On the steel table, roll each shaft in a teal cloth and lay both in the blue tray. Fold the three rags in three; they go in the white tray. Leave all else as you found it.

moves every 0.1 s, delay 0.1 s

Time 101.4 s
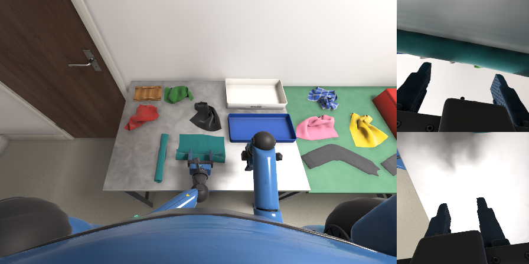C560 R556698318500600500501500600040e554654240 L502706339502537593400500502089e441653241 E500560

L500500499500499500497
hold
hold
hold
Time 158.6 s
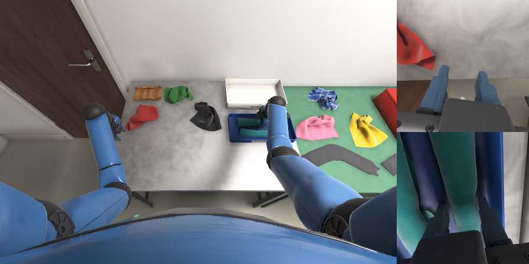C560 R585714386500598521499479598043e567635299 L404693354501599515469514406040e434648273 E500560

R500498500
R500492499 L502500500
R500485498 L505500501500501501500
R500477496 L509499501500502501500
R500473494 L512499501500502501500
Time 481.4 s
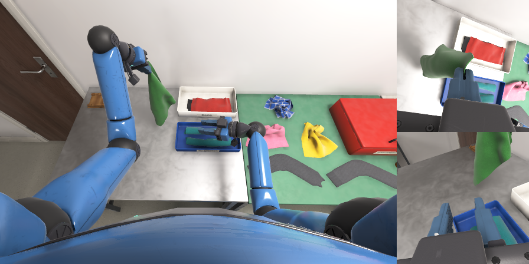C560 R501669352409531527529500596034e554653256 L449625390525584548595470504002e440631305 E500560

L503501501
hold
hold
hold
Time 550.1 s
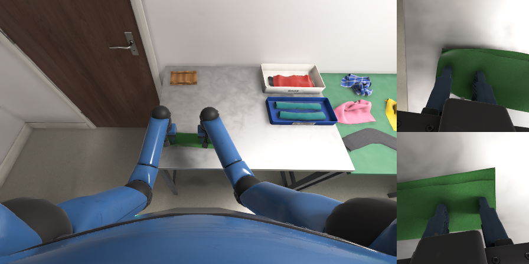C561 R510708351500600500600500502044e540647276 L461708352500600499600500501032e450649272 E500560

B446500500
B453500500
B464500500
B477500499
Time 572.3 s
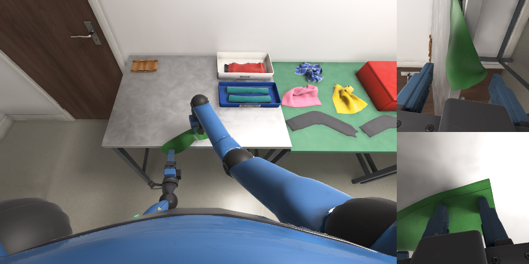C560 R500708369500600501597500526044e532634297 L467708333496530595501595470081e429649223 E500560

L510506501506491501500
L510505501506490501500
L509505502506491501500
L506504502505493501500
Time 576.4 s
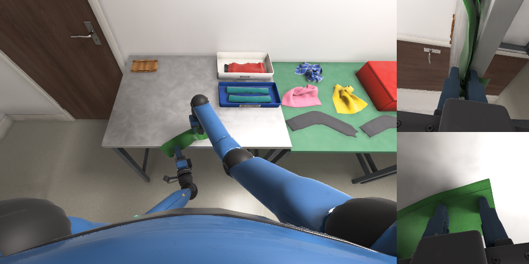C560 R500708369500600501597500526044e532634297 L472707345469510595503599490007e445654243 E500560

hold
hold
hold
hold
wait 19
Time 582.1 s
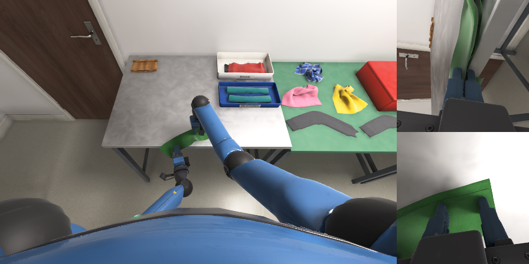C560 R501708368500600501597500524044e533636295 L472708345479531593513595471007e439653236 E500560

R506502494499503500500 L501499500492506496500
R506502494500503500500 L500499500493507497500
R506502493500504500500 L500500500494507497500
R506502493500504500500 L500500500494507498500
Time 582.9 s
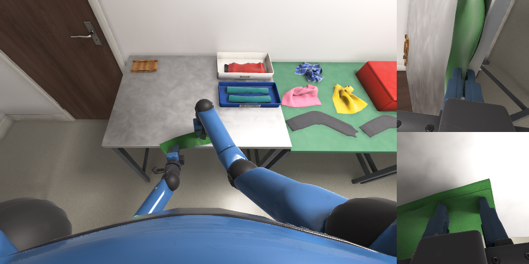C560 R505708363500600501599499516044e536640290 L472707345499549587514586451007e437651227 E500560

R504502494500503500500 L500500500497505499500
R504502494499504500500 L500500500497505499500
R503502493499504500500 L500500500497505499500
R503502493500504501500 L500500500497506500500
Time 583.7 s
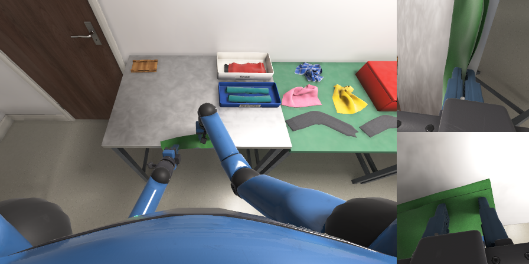C560 R508708358500600501600500503044e538644284 L472707345516556581506581442007e440651224 E500560

R503502494499504500500 L500500501498505500500
R503503494500504500500 L500500501498505500500
R503503494500503500500 L500500500499504500500
R502502495499503500500 L500500500499504500500
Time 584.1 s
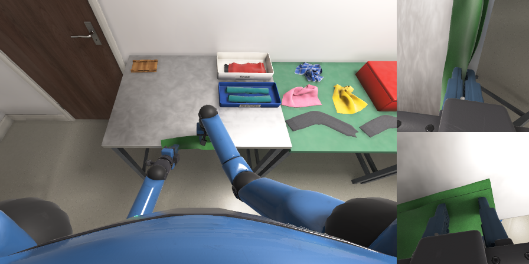C560 R509708356500600501600500497044e539645281 L472707345522559578502580440007e441651224 E500560

R502502495 L500500500499503500500
R502503496500502500500 L500500501500502500500
L500500501500502500500
hold
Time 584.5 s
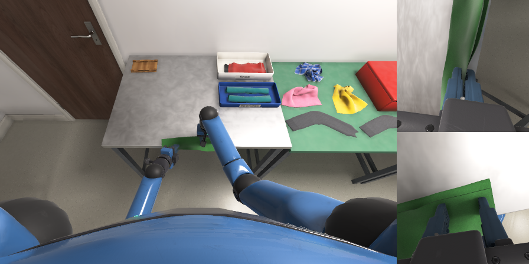C560 R510708354500600501600500494044e540646280 L472707345526559577499579439007e442651225 E500560

hold
hold
hold
hold
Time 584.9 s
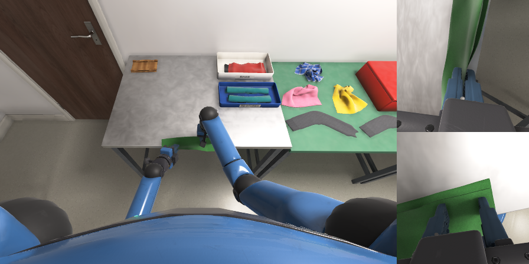C560 R510708354501600501600500493044e540646280 L472707345527559576499579439007e442651225 E500560

hold
hold
hold
hold
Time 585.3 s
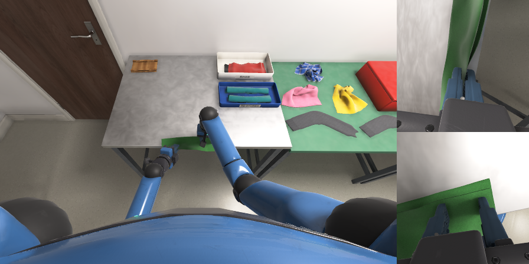C560 R510708354501600501600500493044e540646280 L472707345526559576499579439007e442651225 E500560

hold
hold
hold
hold
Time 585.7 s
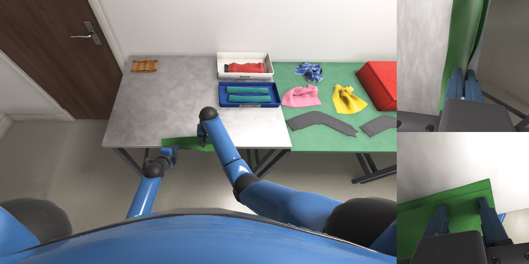C560 R510708354501600501600500493044e540646280 L472707345526559576499579439007e442651225 E500560

hold
hold
hold
hold
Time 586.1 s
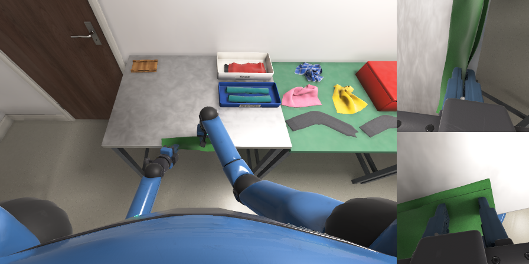C560 R510708354501600501600500493044e540646280 L472707345526559576499579439007e442651225 E500560

hold
hold
hold
hold
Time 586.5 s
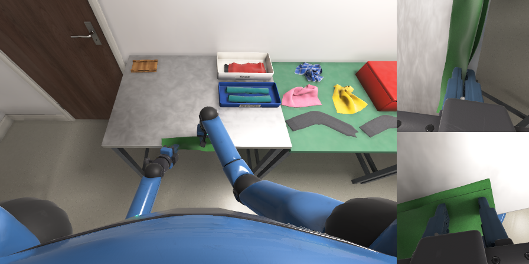C560 R510708354501600501600500493044e540646280 L472707345526559576499579439007e442651225 E500560

hold
hold
hold
hold
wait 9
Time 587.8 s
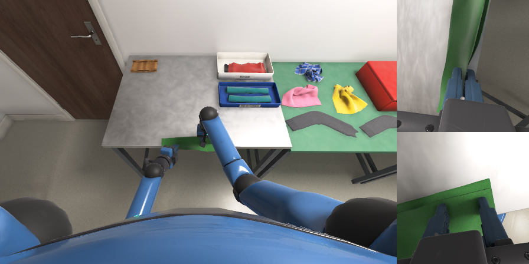C560 R510708354501600501600500493044e540646280 L472707345526559576499579439007e442651225 E500560

hold
hold
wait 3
R501496499
R501489500500499501500
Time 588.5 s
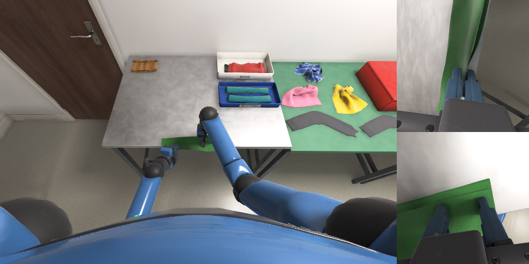C560 R510708354501600501600499493044e540646279 L472707345526559576499579439007e442651225 E500560

R500484501501498501500 L501500500
R500483500501498500500
R500487499501497500500
R499491500502496500504
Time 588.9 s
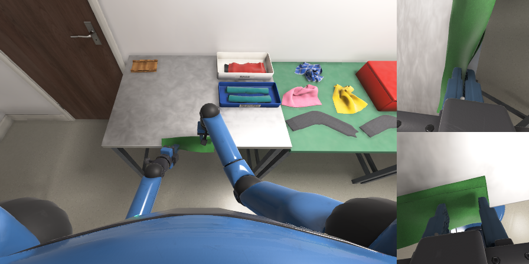C560 R510702354500600502600500496044e540646278 L472707345526559576499579439007e442651224 E500560

R500493498504494499500
R500494496505493499500
R500495494506491499500
R500495493507490499500
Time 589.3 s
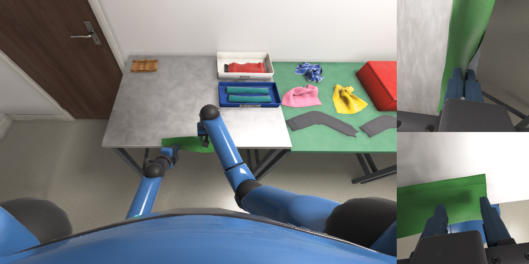C560 R510698352500600509600499506048e541648275 L472707345526559576499579439007e442651224 E500560

R500496491508489499500
R499496491509487498500
R499496490510486497500
R500496489510486497504
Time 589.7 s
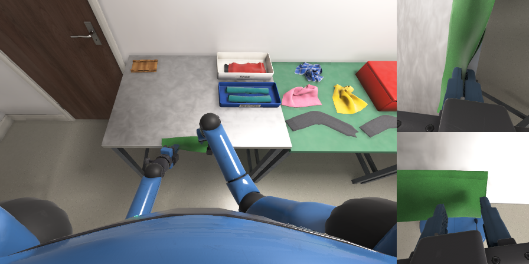C560 R510696349500598522597495524048e544651266 L472707345526559576499579439007e442651225 E500560

R500497489511486496500
R500497489511485495500
R500497489511486495500
R499497490511486494500
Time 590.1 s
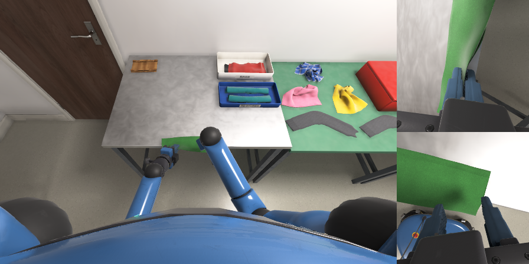C560 R510695344499593537588483544052e549653255 L472707345526559576499579439007e442651225 E500560

R499498491510487494500
R500498492509487494500
R500499492509488493500
R500499493509489493505
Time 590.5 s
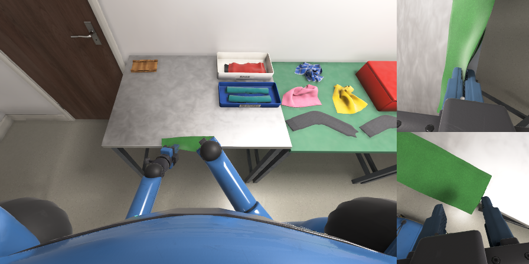C560 R510694340499586551576467557052e554654245 L472707345526559576499579439007e442651225 E500560

R499500493508488493500
R499500494508488492500
R500501494509488491500
R500502493509488491500
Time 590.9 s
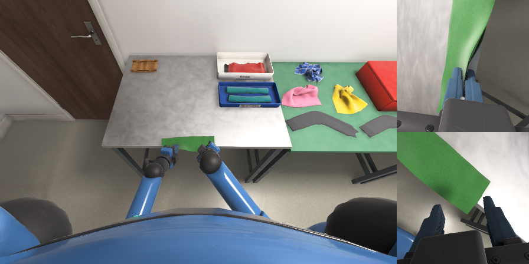C560 R509694337499579562559451564057e559653239 L472707345526559576499579439007e442651225 E500560

R500503493508488491500
R499503493508488490504
R499503493508488490500
R499504494508488490500
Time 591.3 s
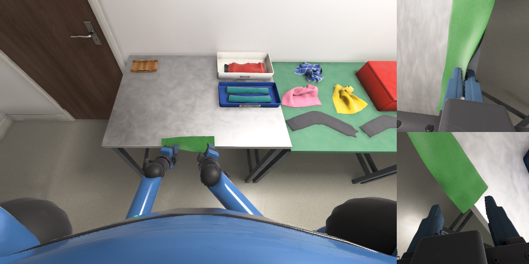C560 R509695333497570571538435566061e564652234 L472707345526559576499579439007e442651225 E500560

R500505494509489490500
R500504494509490490500
R499505494508490491500
R499505496508491491507
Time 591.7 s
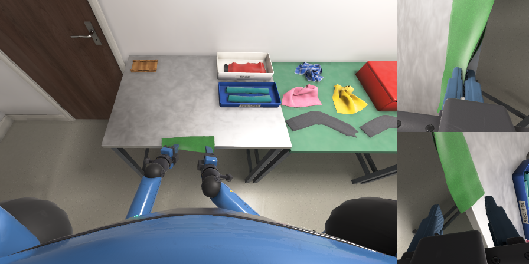C560 R509697331495562578519424562061e569651231 L472707345526559576499579439007e442651225 E500560

R500506496508493492500
R499505497509494493500
R499505498509494494500
R500506499508495496500
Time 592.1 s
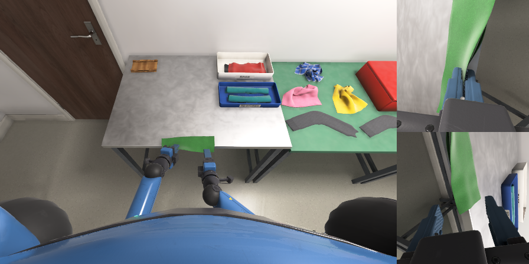C560 R508699329492551586500414551068e573650230 L472707345526559576499579439007e442651225 E500560

R500506500508497497500
R500506501508498498500
R499508503509498500500
R499509505509498501500
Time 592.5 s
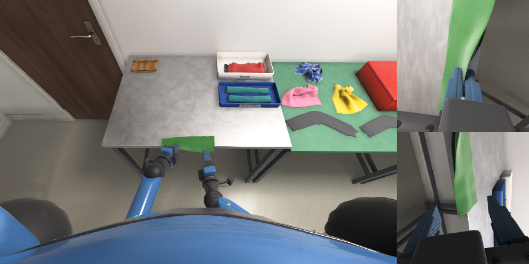C560 R508702330490540591495408539068e573650230 L472707345526559576499579439007e442651225 E500560

R499510507508498501500
R499510507508498502500
R500509506507498502500
R500507504505498501500
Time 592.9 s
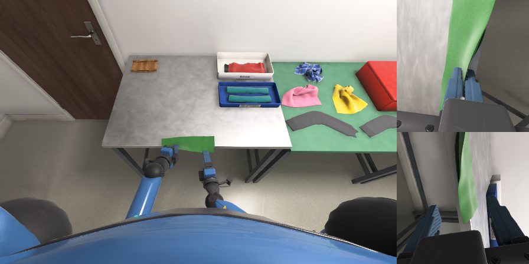C560 R508706332486529595496404528068e570651232 L472707345526559576499579439007e442651225 E500560

R499504502503499500500
hold
hold
hold
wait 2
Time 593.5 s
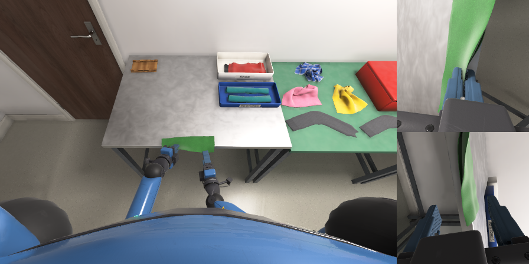C560 R508708333485524596496403523068e568652233 L472707345526559576499579439007e442651225 E500560

R501500500
hold
hold
hold
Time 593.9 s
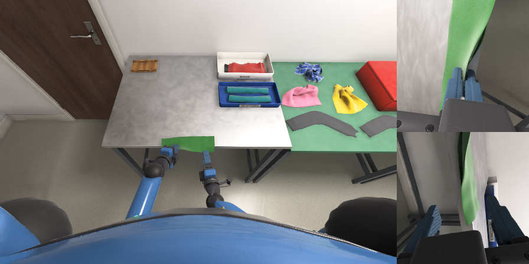C560 R508709333485524596496403523068e568652233 L472707345526559576499579439007e442651225 E500560

hold
hold
hold
hold
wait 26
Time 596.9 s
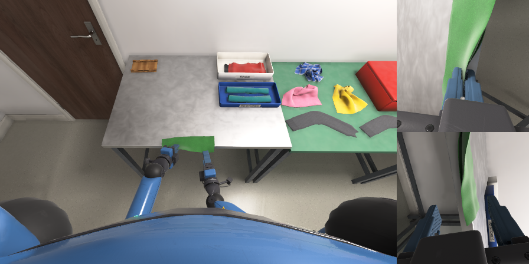C560 R508709333485524596496403523068e568652233 L472707345526559576499579439007e442651225 E500560

hold
hold
hold
hold
hold
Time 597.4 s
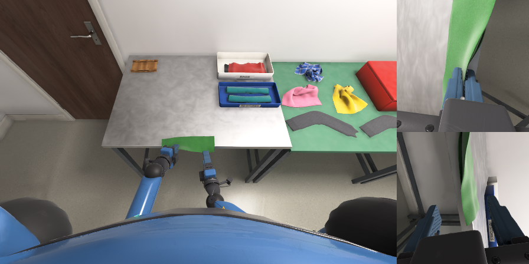C560 R508709333485524596496403523068e568652233 L472707345526559576499579439007e442651225 E500560

hold
hold
hold
hold
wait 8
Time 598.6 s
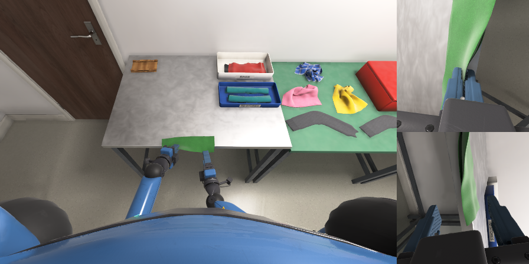C560 R508709333485524596496403523068e568652233 L472707345526559576499579439007e442651225 E500560

hold
hold
hold
hold
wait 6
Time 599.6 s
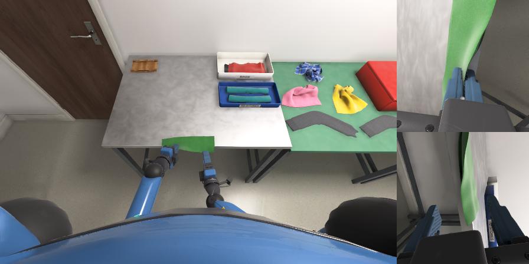C560 R508709333485524596496403523068e568652233 L472707345526559576499579439007e442651225 E500560

hold
hold
hold
hold
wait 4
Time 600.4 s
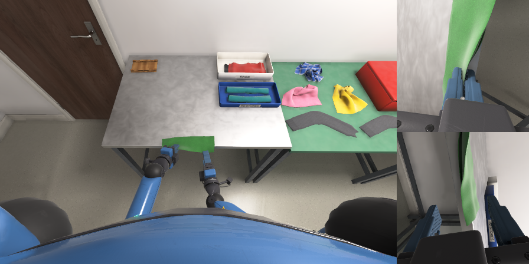C560 R508709333485524596496403523068e568652233 L472707345526559576499579439007e442651225 E500560

hold
hold
hold
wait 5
R500499505500500500496
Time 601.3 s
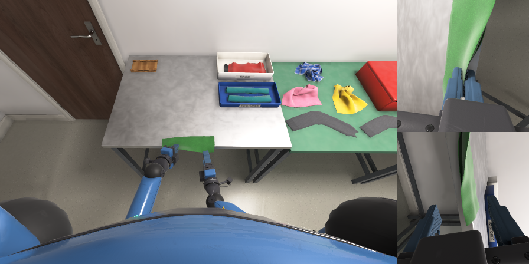C560 R508709333485524596496403523068e568652233 L472707345526559576499579439007e442651225 E500560

R499499511500500500489
R498500514
R497500516500500501489
R498499515
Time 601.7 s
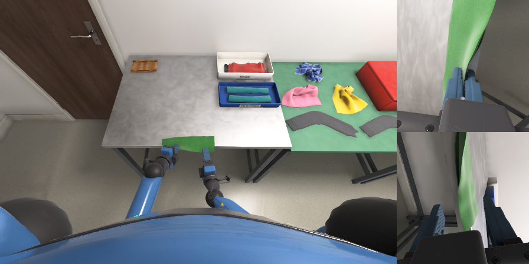C560 R507708337485524596496403523057e566652234 L472707345526559576499579439007e442651225 E500560

R498499513499500500490
R499499511
R499499509500500500490
R499499507
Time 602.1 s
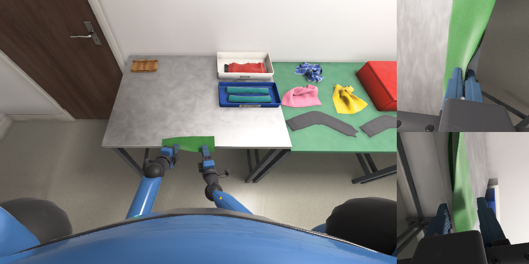C560 R507708344485524596496403524033e562653236 L472707345526559576499579439007e442651225 E500560

R499499505
hold
hold
R501500499500500500488
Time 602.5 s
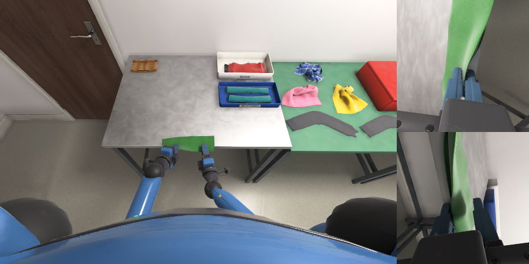C560 R506708346485524596497403524030e561653237 L472707345526559576499579439007e442651225 E500560

hold
R500500500
R500500500500500500490
hold
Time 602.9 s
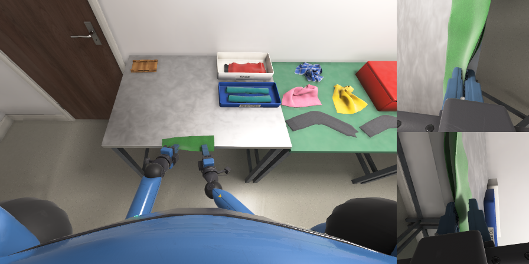C560 R506708345484524596497403524011e561653237 L472707345526559576499579439007e442651225 E500560

R500499500500500500497
hold
R500500500500500500505
R500501500500500500495
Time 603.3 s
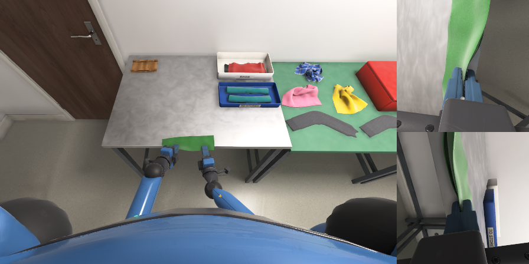C560 R506708346484524596497403524003e561653237 L472707345526559576499579439007e442651225 E500560

hold
R500500500
hold
hold
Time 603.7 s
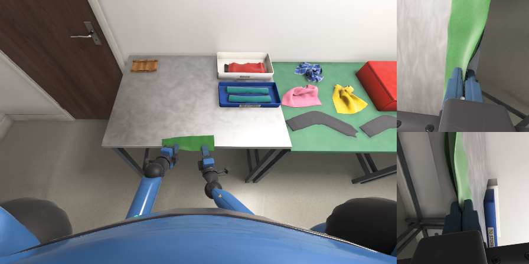C560 R506708346484524596497403524004e561653237 L472707345526559576499579439007e442651225 E500560

hold
hold
hold
hold
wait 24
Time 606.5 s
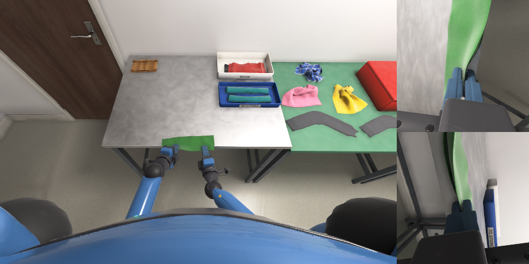C560 R506708346484524596497403524003e561653237 L472707345526559576499579439007e442651225 E500560

hold
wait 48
R500498500497500499500 L500498500
R500496500494500499500 L500497500499500500500
R501495500492500500500 L500496499
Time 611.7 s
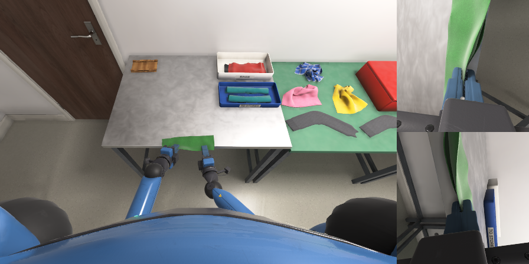C560 R506707346485526595496403525003e561653237 L472706345526559576499579439007e442651225 E500560

R500493500492500500500 L500494499
R500492500491500500500 L500493500499500500500
R500491500490500500500 L500493500
R500490501490500500500 L500491500498500500500
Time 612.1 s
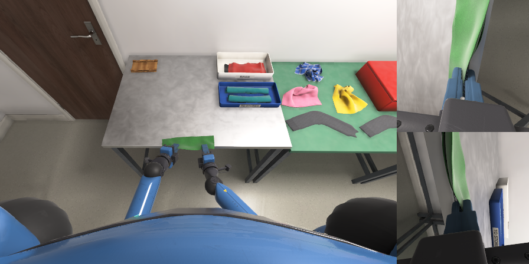C560 R507705346485538591496407537003e563653235 L472704345526560575499578438007e442651224 E500560

R500489501490500500500 L500489500
R500486502488500500500 L500486502497500500500
R500484503487500500500 L500485503496500500500
R500482504487500500500 L501482505496500500500
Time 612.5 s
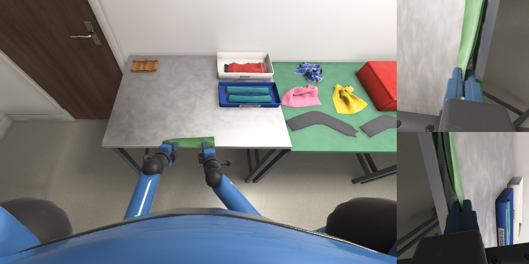C560 R507699346485552584496415552003e562653234 L472699345526563573499576435007e442651224 E500560

R500481505488500499500 L501480506496500500500
R500480506489500499500 L501479506495500500500
R501479506490500500500 L501479506495500500500
R501478508492500500500 L501479508496500500500
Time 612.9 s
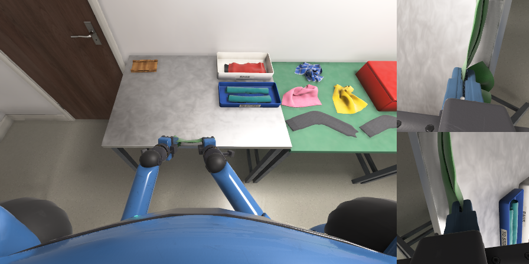C560 R507691348485566573495426567003e559653238 L472691348526567569499572430007e443652228 E500560

R501478510494500500500 L502478509496500500500
R502476512495500500500 L502476512496501500500
R503474515496500500500 L502475515496501500500
R503473518496500500500 L503474517496500500500
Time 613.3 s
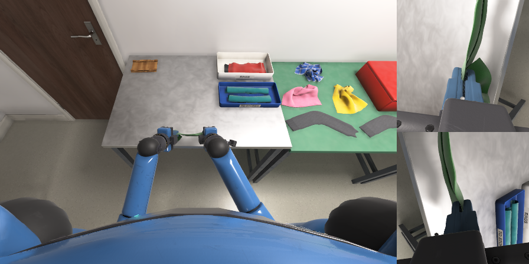C560 R507681352485573566495433574003e554654245 L473681352527571565499567426007e445653236 E500560

R503473520496501500500 L503473519496500500500
R503473521496501499500 L504472522496500500500
R504473522496500499500 L504473523496500500500
R504475523497500500500 L504475524497500500500
